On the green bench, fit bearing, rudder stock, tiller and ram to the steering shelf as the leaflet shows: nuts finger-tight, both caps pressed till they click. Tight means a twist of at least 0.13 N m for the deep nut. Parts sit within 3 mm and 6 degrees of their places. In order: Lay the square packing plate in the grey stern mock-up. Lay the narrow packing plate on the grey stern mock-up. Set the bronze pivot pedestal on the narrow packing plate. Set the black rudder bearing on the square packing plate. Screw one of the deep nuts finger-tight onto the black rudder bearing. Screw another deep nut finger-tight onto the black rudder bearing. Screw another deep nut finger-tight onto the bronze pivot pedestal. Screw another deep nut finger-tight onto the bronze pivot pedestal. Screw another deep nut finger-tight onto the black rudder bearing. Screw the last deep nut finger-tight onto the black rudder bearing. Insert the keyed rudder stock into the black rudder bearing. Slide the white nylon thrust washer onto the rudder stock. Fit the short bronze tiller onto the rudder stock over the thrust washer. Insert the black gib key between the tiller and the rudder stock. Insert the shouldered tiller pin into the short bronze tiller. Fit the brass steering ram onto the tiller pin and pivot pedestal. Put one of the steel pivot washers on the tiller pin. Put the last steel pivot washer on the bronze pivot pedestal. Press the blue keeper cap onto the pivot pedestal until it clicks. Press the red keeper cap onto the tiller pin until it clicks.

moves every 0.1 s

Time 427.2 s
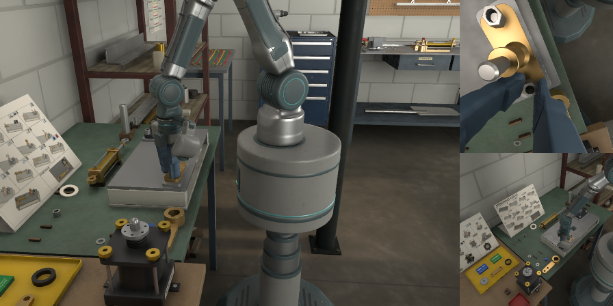C524 R458633499501600500569500427025e502488525

hold
R502499501500496500500
R503500501500478500500
R505499502500458500500
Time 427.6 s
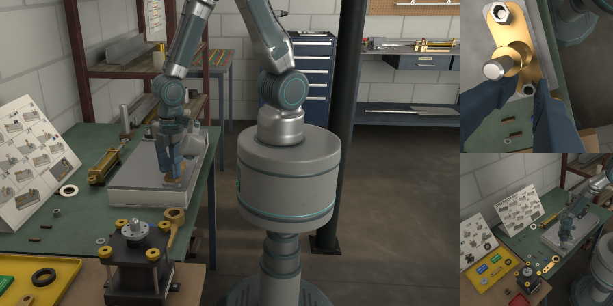C524 R459634500500600500583500445028e502488525

R505497504500450500500
R503496506500449500500
R501497507499448500500
R500498507499448499500
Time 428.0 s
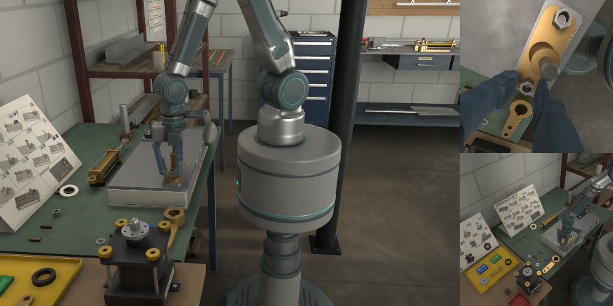C524 R460633502500600500598500520028e504487526

R499500506500448500500
R498501505500448500500
R497501503500449500500
R496500502500452500472
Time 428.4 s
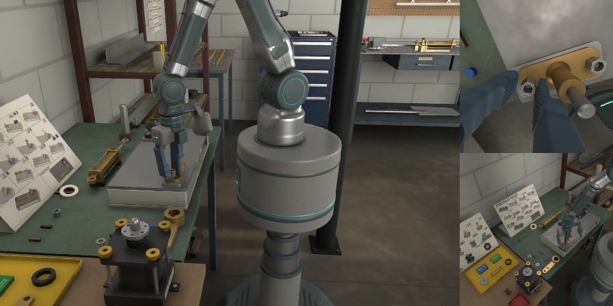C524 R458633503500600500556500583028e502487527

R498499501500470500500
R500498501500490500500
hold
R502498501500504501500
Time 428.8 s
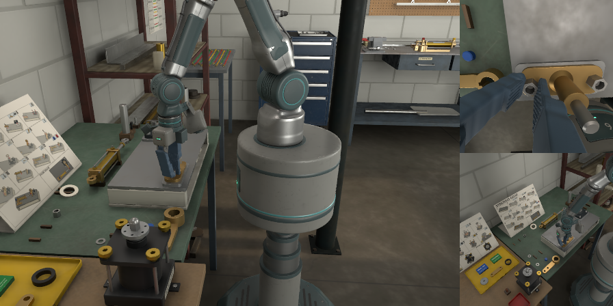C524 R458633503500600501541499591018e502488526

R503499500500522501500
R504499499500542501500
R504499498500551501500
R504499498500552501500
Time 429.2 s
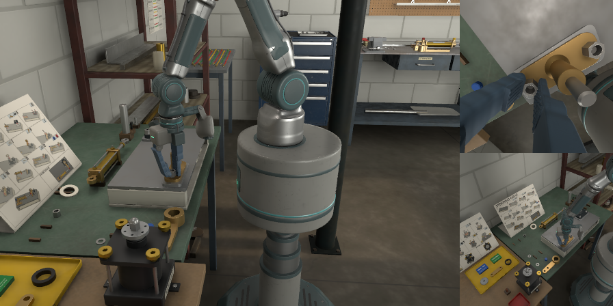C524 R459634502500600501586500552018e502488526

R503499498500552500500
R503499498500553500500
R502499498500553501500
R501498498500552501500
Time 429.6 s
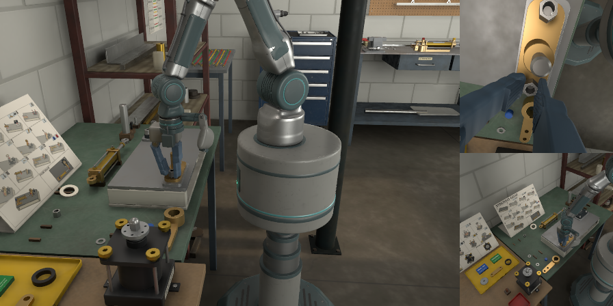C524 R459634500500600500597500476018e502488525

R501498498501552501500
R501498498501549500510
R501498500500531500500
hold
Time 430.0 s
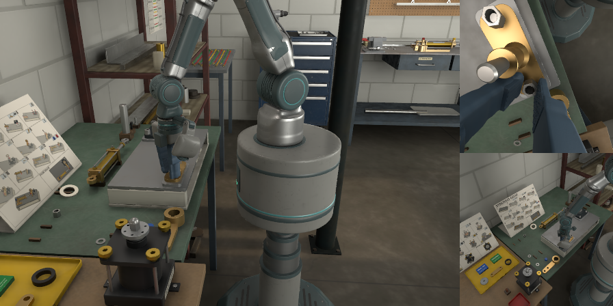C524 R458634499501600500569499427028e502488525

hold
R501499501501496501500
R504499501500477500500
R506499502500456500500
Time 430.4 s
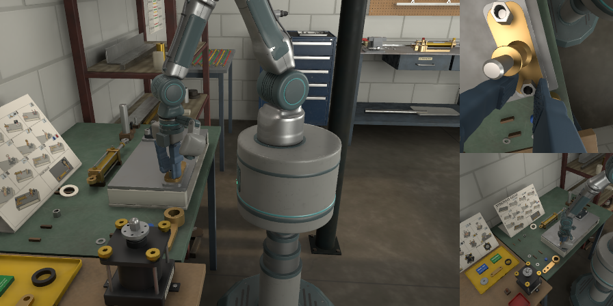C524 R459633500500600500584500446028e502488525

R505497505499446500500
R503496506499445500500
R501497507500445500500
R500499507500445500500
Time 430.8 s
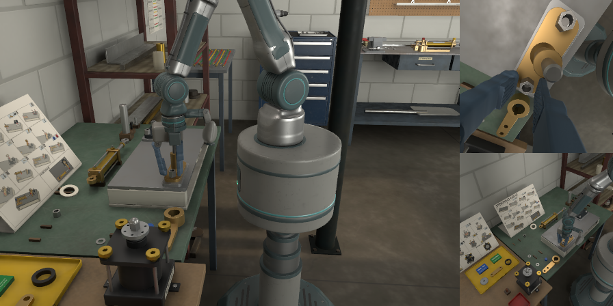C524 R460633502500600500597500526028e504487526

R498500506500445499500
R497501505500445499500
R496501503500445500500
R496500501499449500472
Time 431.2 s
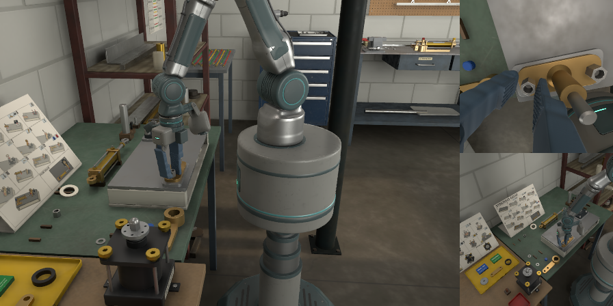C524 R458634503500600500546500589028e502488526

R497499500500468500500
R499499500500489501500
hold
hold
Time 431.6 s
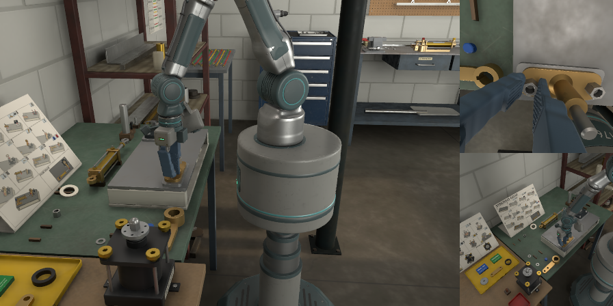C524 R457634503500600500529500596018e502488526

R501499501500500500500
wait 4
R501500501
hold
hold
R503500501500523500500
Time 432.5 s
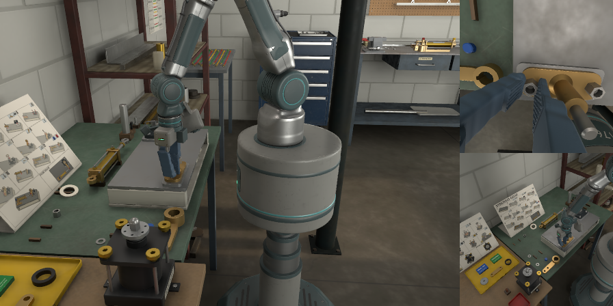C524 R458634503500600501532500595018e502488526

R504499500500547500500
R505499499500555501500
R504499499500555501500
R504499498500556500500
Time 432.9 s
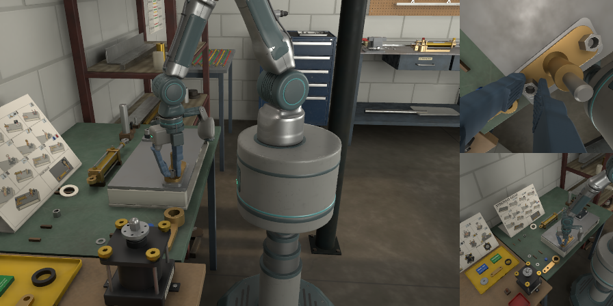C524 R459634502500600501586500551018e502488526

R503499498500556500500
R502499498500556501500
R502499498501556501500
R501499498501556501500
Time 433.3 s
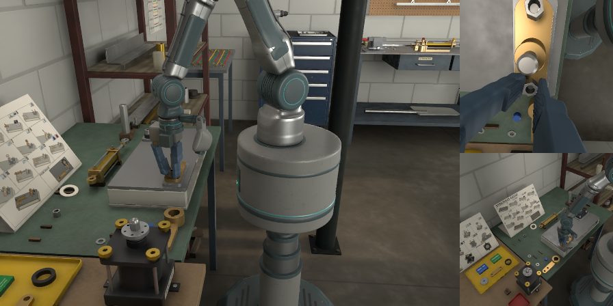C524 R459634500500600500592500460018e502488525

R501499499501552501510
R501499500500533501500
R502499501500512500500
hold
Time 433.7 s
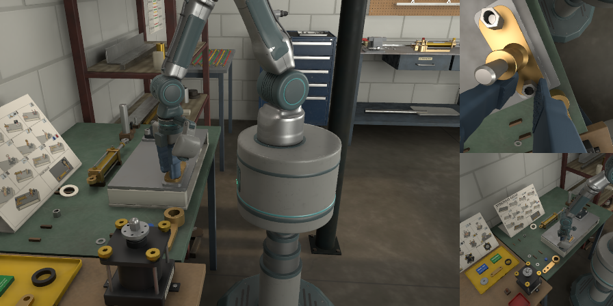C524 R459634500501600500569499427028e502488525

R501499501500496501500
R504499502500477501500
R506499503500456500500
R505497504500447500500
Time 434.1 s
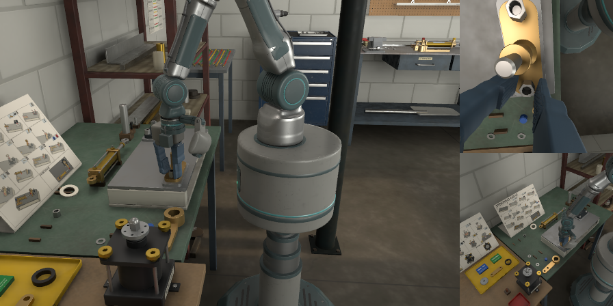C524 R460634500500600500593500464028e502488525

R503495506500445500500
R501496507500445499500
R500499507500445499500
R498501506499445500500
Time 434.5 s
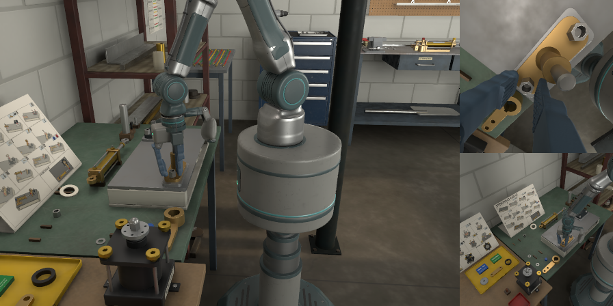C524 R460633503500600500589500545028e503487526

R497502506499445500500
R496501504500445500500
R496500501500448500472
R497501500500468500500
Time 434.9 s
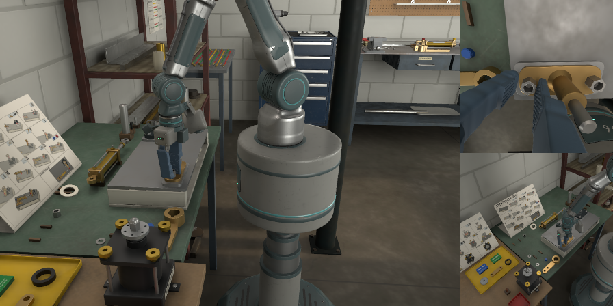C524 R458634504500600500532500595025e502488527

R499500500500489500500
hold
R502499502500504500500
R503499501499524500500
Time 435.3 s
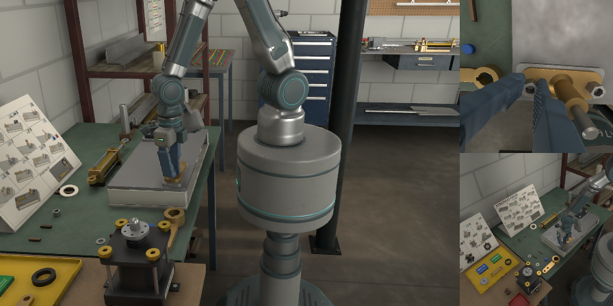C524 R458634503500600501534499594018e502488526

R504499500500545501500
R505499499500554501500
R504499498499557502500
R504499498499556500500
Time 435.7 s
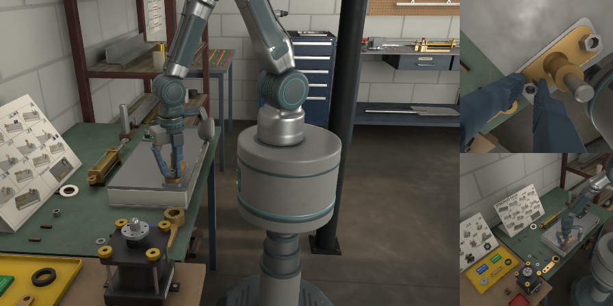C524 R459634502500600501591500541018e502488526

R503499498500556500500
R502499498500556501500
R502500498500557501500
R501500498501557501500
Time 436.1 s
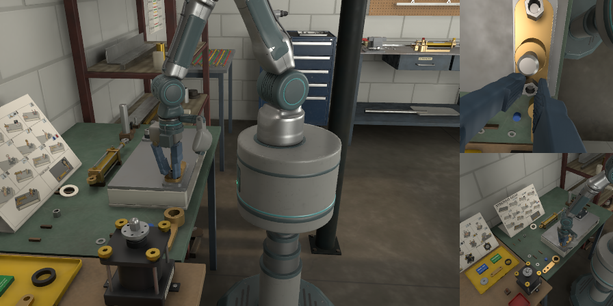C524 R459634500500600500595500470018e502488525

R501499499501552501510
R501499500500533501500
hold
hold
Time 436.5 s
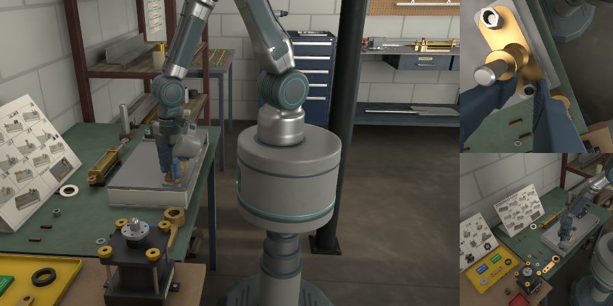C524 R459634500500600500569500428028e502488525

R501499501500496500500
R504499502500477500500
R506498503500457500500
R505496504500447500500
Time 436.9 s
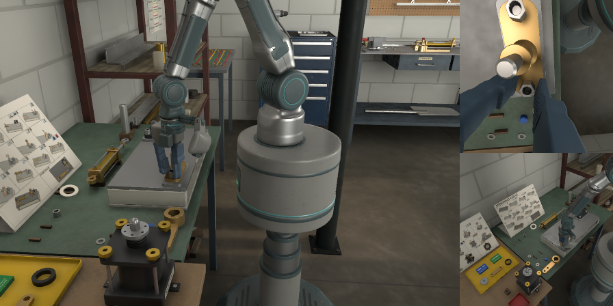C524 R460634500500600500593500464028e502488525

R503495506500445500500
R501497507500445500500
R500498507500445500500
R498501506500445499500
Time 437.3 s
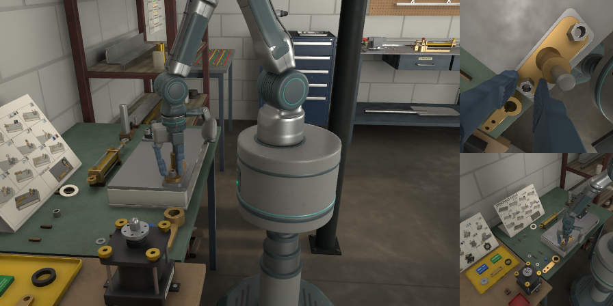C524 R460633502499600500593500536028e504487526

R497502505500445499500
R496502503499445500500
R496500501499448500472
R496501502500467500500
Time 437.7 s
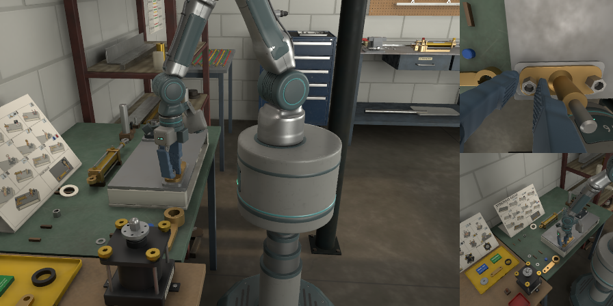C524 R458634504500600500532500595021e502488527

hold
R502500501500499500500
hold
hold
R504500501500524500500
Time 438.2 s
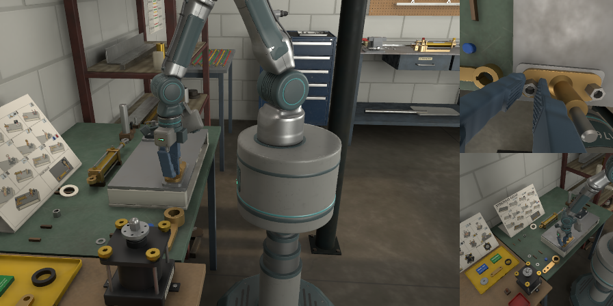C524 R457634503499600500528500596018e501488526

R505500500500547500500
R505500499500555500500
R505500498499557502500
R504500498500557501500
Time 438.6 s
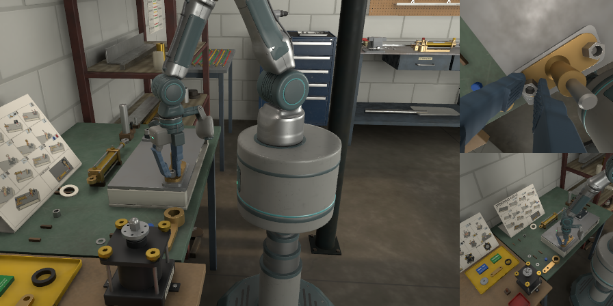C524 R459634502500600501586500551018e502488526

R504500497500557500500
R503500497500557500500
R502500497500556500500
R501500498500556501500
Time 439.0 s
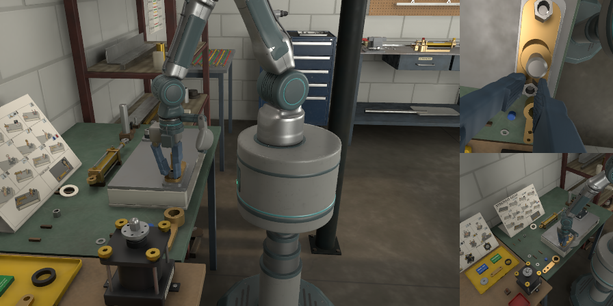C524 R459634501500600500598500480018e502488525

R500500498501552501510
R501500500501533500500
hold
R501499501500503501500
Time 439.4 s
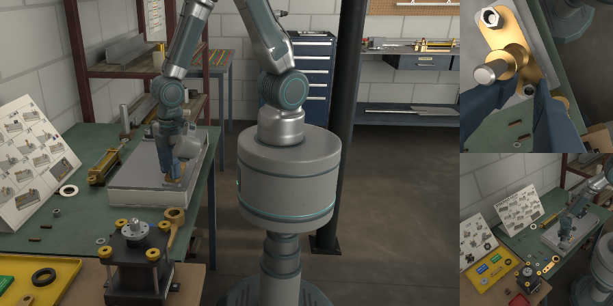C524 R459634500501600501569500428028e501488524

R501499501500497501500
R503498502499478500500
R506497503499459500500
R505496504500450500500
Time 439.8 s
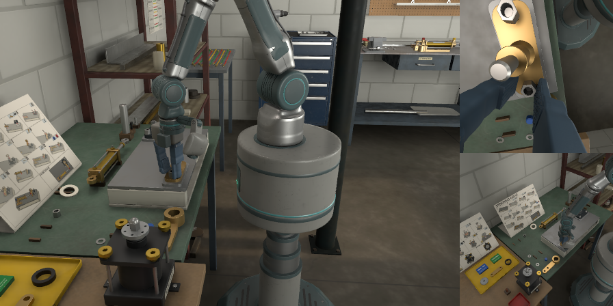C524 R460634500500600500588500453028e502488525

R503495505500448500500
R501496506500447500500
R500498507500447500500
R499501506500448499500
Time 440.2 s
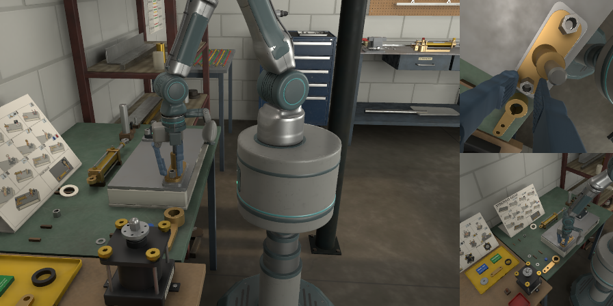C524 R460633502499600500595500531028e504487526

R498503505500448499500
R497502504499448500500
R496500502499452500472
R495499501500470500500
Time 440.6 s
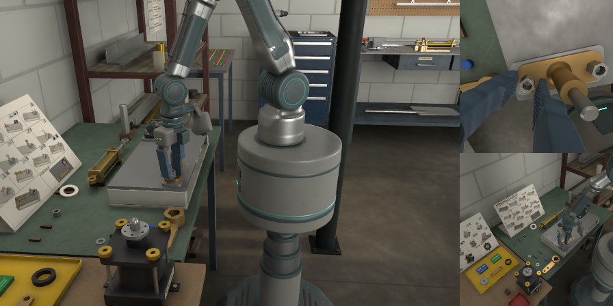C524 R460634503500600500548500588028e502488526

R493499502500488500500
hold
hold
R501499502
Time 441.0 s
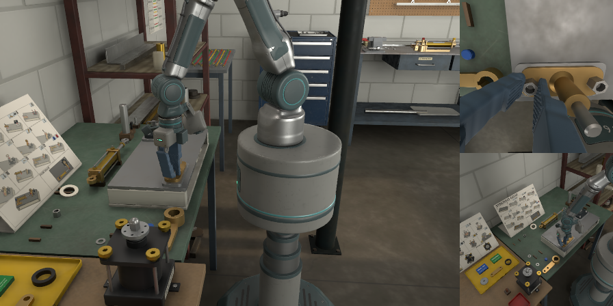C524 R458634503500600501538499593018e501488526

R501499502499505500500
R502499501499523500500
R504499500500543501500
R504499499500552501500
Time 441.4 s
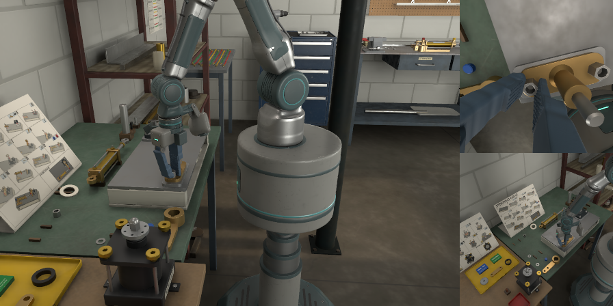C524 R458634503500600501565499576018e501488526

R504499499500554501500
R503499499500553501500
R503499499500553501500
R502499499500554501500
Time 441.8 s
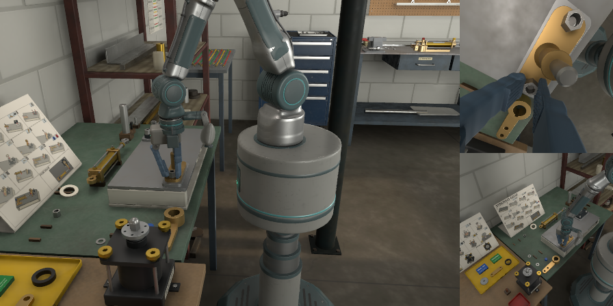C524 R459634501500600501600500507018e502488525

R502499499500554501500
R501499499501554501500
R501499500501550501510
R502499501501532500500
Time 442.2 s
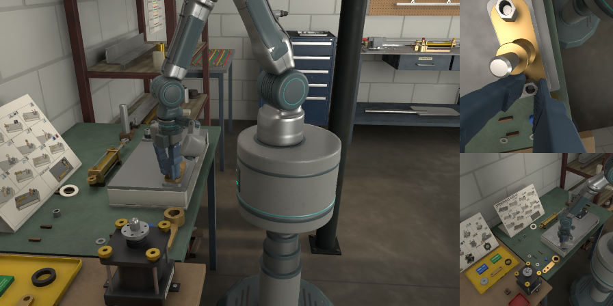C524 R458634499500600500576500435018e501488524

hold
R501498501500502501500
R501498501500497501500
R503498501500477501500
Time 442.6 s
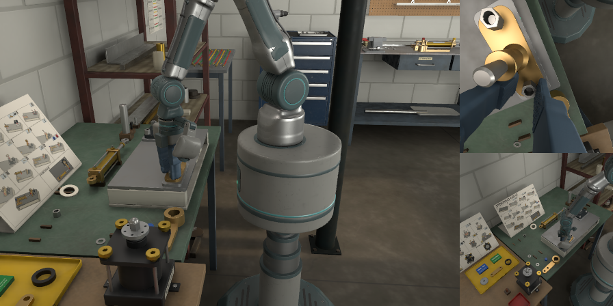C524 R459634500501600500569500428028e501488524

R505497502499456500500
R505496504499447500500
R503495507500445500500
R501496507500445500500
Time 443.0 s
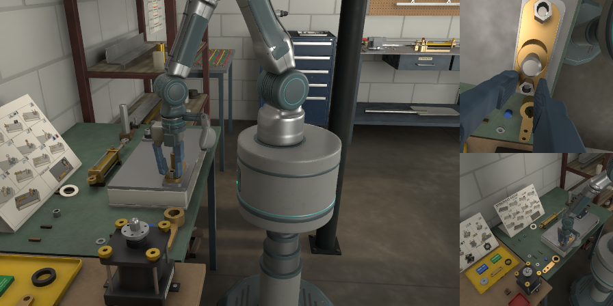C524 R460633501500600500600500495028e503487526

R500498507500445499500
R499501506500445499500
R497503505500445500500
R496502503499445500500
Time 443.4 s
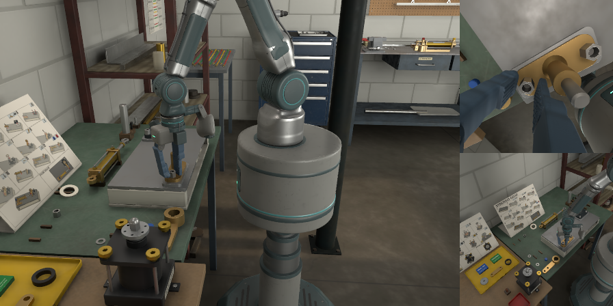C524 R459634503500600500571500571028e502487526

R496501501500448500472
R495502502500467500500
hold
hold
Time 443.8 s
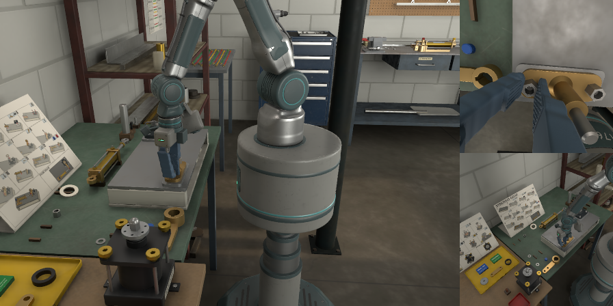C524 R457634503499600500528500596018e501488526

hold
hold
hold
hold
R504499501499523500500
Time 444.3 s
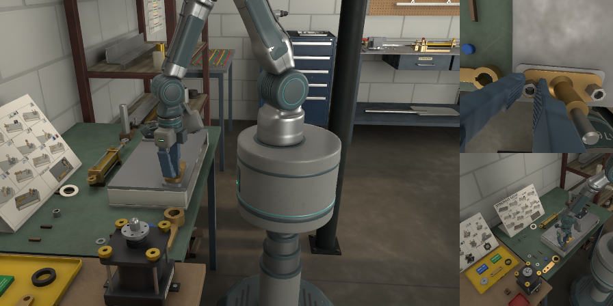C524 R457634503499600501532500595018e501488526

R506499500500547500500
R506499499500555500500
R506499498499557501500
R505499497499557501500
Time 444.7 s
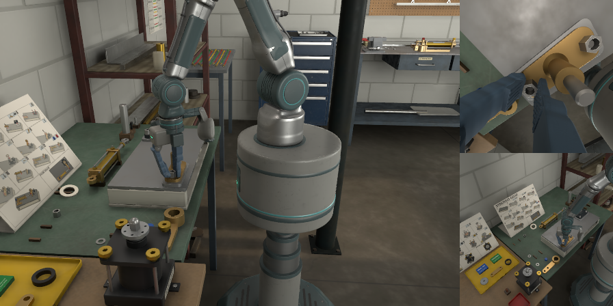C524 R459634502500600501591500541018e502488525

R504499497500557500500
R503499497500556501500
R502499497500556501500
R501499497500556500500
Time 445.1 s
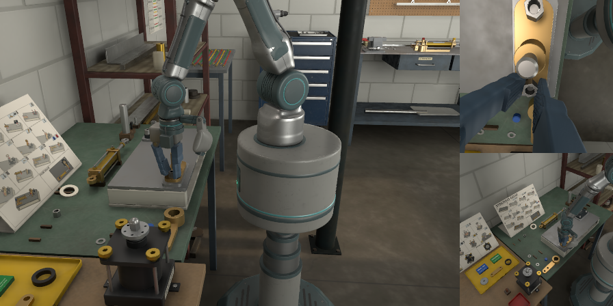C524 R459634500500600500592500460018e502488525

R500499498500552501510
R501499499501533501500
R501499500500513500500
hold
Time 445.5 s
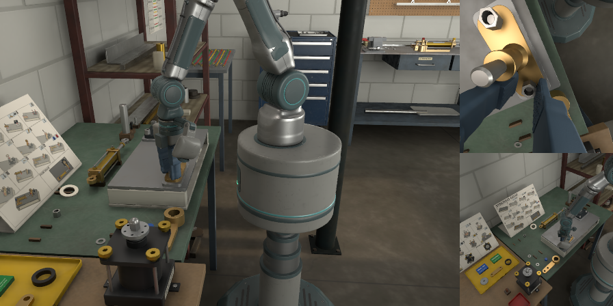C524 R459634500501600500569500427028e501489524

R501499501500496500500
R503498502500477501500
R505496503500458500500
R506495504499450500500
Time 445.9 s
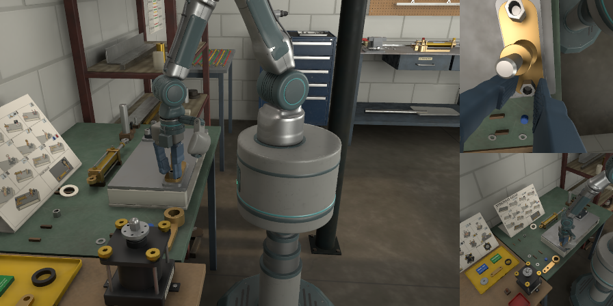C524 R460634500500600501593500462028e502488525

R503495505499448500500
R501496506500448500500
R500498507500448500500
R499501506500447500500
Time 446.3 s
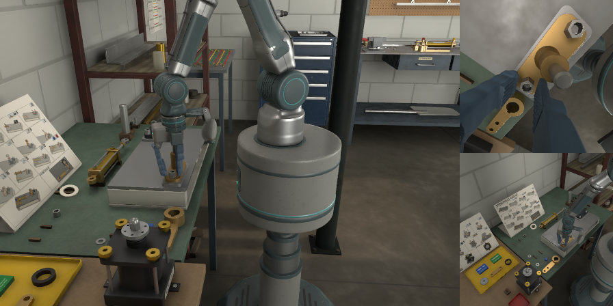C524 R460633503500600500592500540028e503487526

R498502506500447500500
R497502504500448499500
R496502502500452500472
R495503500499469500500
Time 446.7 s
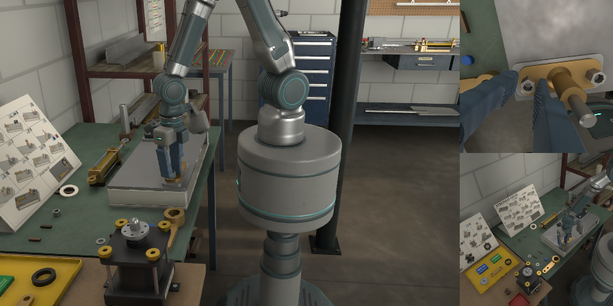C524 R458634504499600500542500591028e502488526

hold
hold
R502502502
R502502502500500500500
